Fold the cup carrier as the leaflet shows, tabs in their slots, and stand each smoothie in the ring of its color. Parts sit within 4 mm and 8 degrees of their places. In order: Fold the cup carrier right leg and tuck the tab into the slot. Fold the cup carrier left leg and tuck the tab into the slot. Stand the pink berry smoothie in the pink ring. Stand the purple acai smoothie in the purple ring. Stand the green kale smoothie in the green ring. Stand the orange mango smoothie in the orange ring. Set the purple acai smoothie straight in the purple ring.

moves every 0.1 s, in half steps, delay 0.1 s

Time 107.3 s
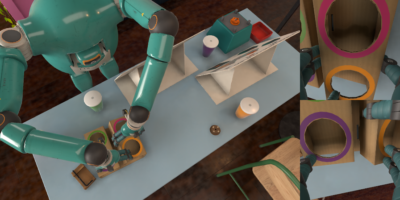C565 R460718285508600503590492543117t500432646i512566647m488566647e384651303 L471723312473595487586530541094t500557646i512446647m488446646e508620373

R497518500502500501500i500501500 L495504496501500498500t500503500i500496500m500496500
Rm500500499 L497502498t500502500i500500499m500499500
Rm500501499 Lm500501500
Li500502500
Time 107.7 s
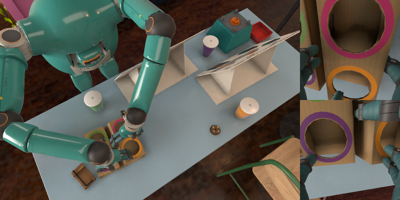C565 R459719285505600501590495543117t500432646i512566647m488566647e386651304 L470724311474596488587529541103t500561646i512440647m488441647e506621372

L501502498t500499499
Rm500501500 Lt500498500
hold
Rt500501501
Rm500501500
L500502497
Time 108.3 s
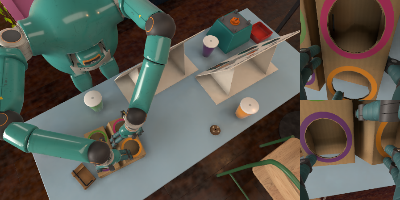C565 R459719285505600501590495543117t500432646i512567647m488567647e386651304 L470724311474596488586529541101t500560645i512442647m488442647e506621372

Rt500501500
Lt500498500
Rt500501500
Rt500500501
L501500498500500497500t500500501i500504500m500505500
L501500498501500496500
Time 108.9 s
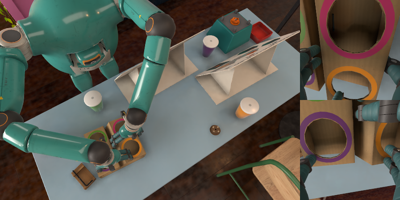C565 R460719285505600501590495543118t500432646i512567647m488567646e386651304 L470725311475596487587528541099t500559645i512443647m488442647e505620372

R497516500t500501500 Lt500501500i500504500m500505500
L500502497501500498500t500499500i500499500m500501500
R497516500503500500500 L498502499502500497500t500495500i500502500m500503500
R497516500 L497502498504500495500t500492501i500505501m500506501
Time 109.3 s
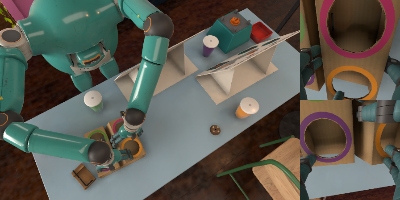C565 R460719285505600501590495543118t500432645i512567647m488567646e386651304 L470725311476596488587526542098t500560646i512444647m488445646e504620371

R497516500501502498500 L497502498502500494500t500490501i500507501m500508501
R497516500501502498500 L497502498502500494500m500507501
R497516500503500500500 L497504498504500495500t500489500i500506500m500507500
R497516500503500500500 L498504496504500495500
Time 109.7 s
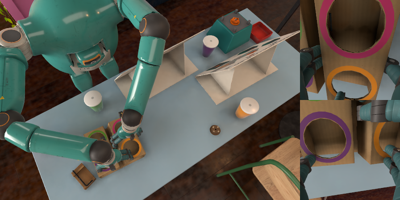C565 R460719285503600500590497543119t500431645i512567647m488567647e387651304 L470725311481598490588522542092t500557646i512448647m488448647e501620370

hold
Lt500491501
Rt500502501
hold
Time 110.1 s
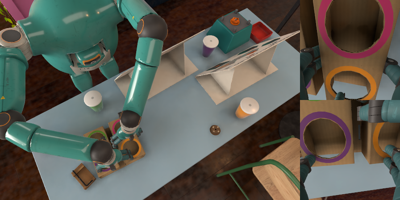C565 R460720285502600500590498543119t500431645i512567647m488567647e387651304 L470726311482598491588520542089t500556645i512449647m488450647e499620369

Rt500503501
hold
hold
R496516502 L500496500503500492500t500496500i500502500m500502500
R496518502504500495500t500504501 L502494501505498486500t500501500i500501500m500501500e478494493
